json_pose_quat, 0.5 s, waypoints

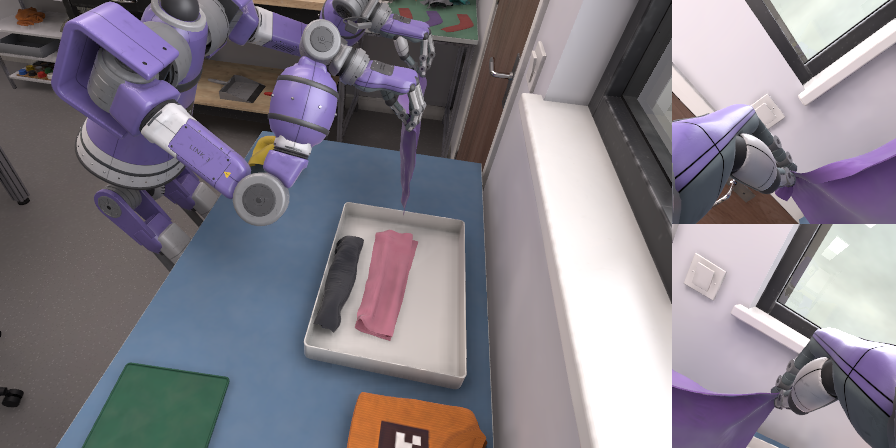R 561 -40 339, 42 7 -90, 91 -3 42, 0, tips 13 41 125, 22 49 125, 3 49 126, -13 47 121. L 563 185 338, 42 0 -91, -91 0 -42, 0, tips 14 -39 125, 21 -48 125, 4 -45 124, -12 -47 122. Base. Camera 579 -798 762, -15 71 -69, 97 23 3
{"right": {"position": [0.561, -0.040, 0.339], "rotation": [0.126, 0.696, 0.684, 0.180], "gripper": 0.000, "thumb": [0.013, 0.041, 0.125], "index": [0.022, 0.049, 0.125], "middle": [0.003, 0.049, 0.126], "ring": [-0.013, 0.047, 0.121]}, "left": {"position": [0.563, 0.185, 0.338], "rotation": [0.152, -0.690, 0.692, -0.151], "gripper": 0.000, "thumb": [0.014, -0.039, 0.125], "index": [0.021, -0.048, 0.125], "middle": [0.004, -0.045, 0.124], "ring": [-0.012, -0.047, 0.122]}, "base": [0.000, 0.000, 0.000]}

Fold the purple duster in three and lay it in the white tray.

{"right": {"position": [0.561, -0.041, 0.339], "rotation": [0.126, 0.696, 0.684, 0.181], "thumb": [0.020, 0.081, 0.102], "index": [0.018, 0.026, 0.113], "middle": [0.006, 0.034, 0.118]}, "left": {"position": [0.562, 0.185, 0.338], "rotation": [0.152, -0.690, 0.691, -0.151], "thumb": [0.021, -0.079, 0.103], "index": [0.018, -0.025, 0.113], "middle": [0.005, -0.035, 0.119], "ring": [-0.012, -0.048, 0.122]}, "base": [0.001, -0.071, 0.001]}
